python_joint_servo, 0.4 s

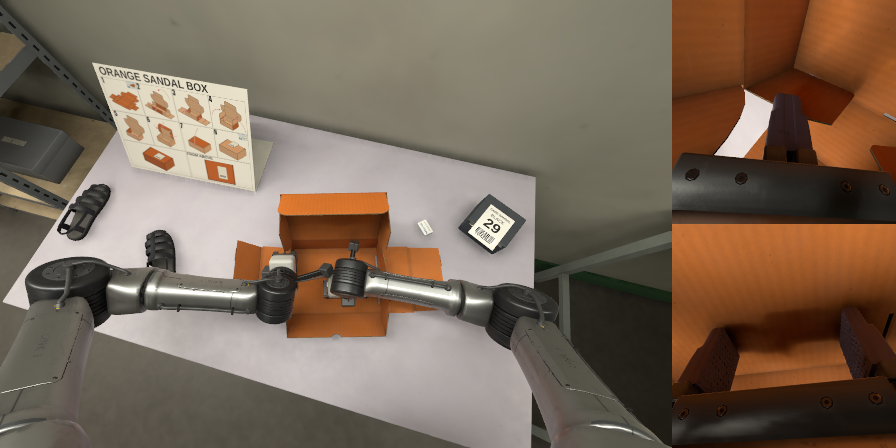R joints 35 21 -84 101 37 -86 78, 328 -29 19, 0 0 -100, 1 -100 0, 94. L joints 49 36 -103 119 2 -82 11, 394 117 93, 63 0 -78, -78 -2 -63, 0. Torso joints 479. Base. Head 0 69. Camera 216 0 803, 36 0 -93, 0 -100 0
right.servo_j([0.605, 0.371, -1.458, 1.764, 0.647, -1.493, 1.365])
right.gripper.move(0.094)
left.servo_j([0.860, 0.630, -1.803, 2.077, 0.038, -1.424, 0.199])
left.gripper.move(0.000)
torso.move(0.479)
base.move(0.000, 0.000, 0.000)
head.move(0.000, 1.200)

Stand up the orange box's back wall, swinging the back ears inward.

right.servo_j([0.702, 0.410, -1.455, 2.033, 0.550, -1.661, 1.493])
right.gripper.move(0.049)
left.servo_j([0.852, 0.629, -1.811, 2.050, 0.046, -1.406, 0.199])
head.move(-0.002, 1.199)
